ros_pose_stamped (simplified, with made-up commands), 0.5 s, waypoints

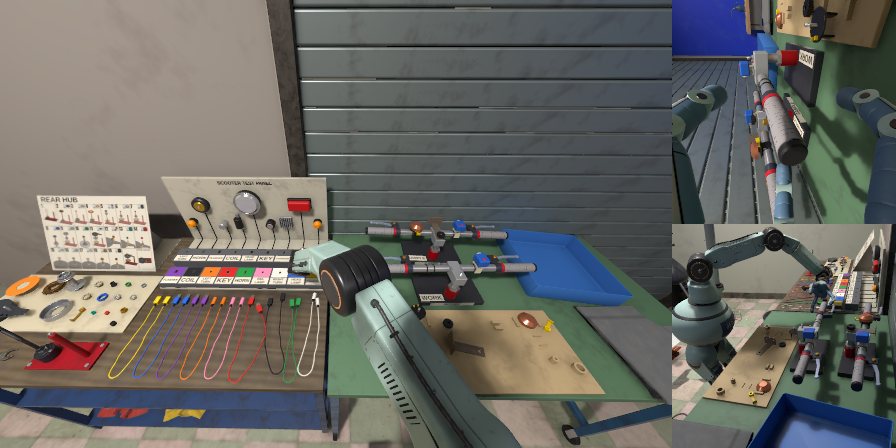R 529 63 125, -1 -97 -25, 47 22 -86, 106, tips 0 -64 147, 52 30 147, -52 30 147. Base. Camera 58 208 740, 77 -2 -64, -3 -100 0
pose: {position: {x: 0.5290, y: 0.0634, z: 0.1250}, orientation: {x: 0.192, y: 0.766, z: -0.596, w: 0.145}}
gripper: {position: 0.1064}
thumb: {thumb_x: 0.0000, thumb_y: -0.0642, thumb_z: 0.1468}
index: {index_x: 0.0519, index_y: 0.0299, index_z: 0.1469}
middle: {middle_x: -0.0515, middle_y: 0.0297, middle_z: 0.1469}
base: {forward: 0.0000, left: 0.0000, turn_left: 0.000}

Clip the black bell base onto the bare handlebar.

pose: {position: {x: 0.5070, y: 0.0402, z: 0.1335}, orientation: {x: 0.409, y: 0.750, z: -0.460, w: 0.242}}
gripper: {position: 0.0708}
thumb: {thumb_x: 0.0000, thumb_y: -0.0487, thumb_z: 0.1468}
index: {index_x: 0.0336, index_y: 0.0196, index_z: 0.1409}
middle: {middle_x: -0.0333, middle_y: 0.0188, middle_z: 0.1399}
base: {forward: 0.0000, left: -0.0001, turn_left: 0.000}
